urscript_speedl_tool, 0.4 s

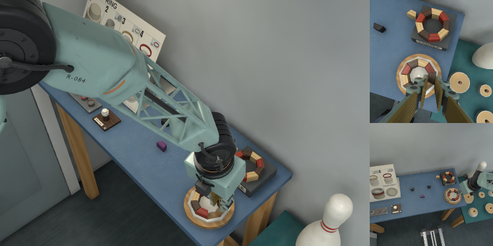R 98 982 589, 12 98 16, 79 0 -62, 18. Base. Camera 1069, 0 75 66, 100 0 0

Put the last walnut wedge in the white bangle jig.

speedl(in_tool([-0.002, 0.002, 0.000, -0.01, -0.01, -0.02]), a=5)
rq_move(235)
set_base([0.000, 0.000, 0.000])
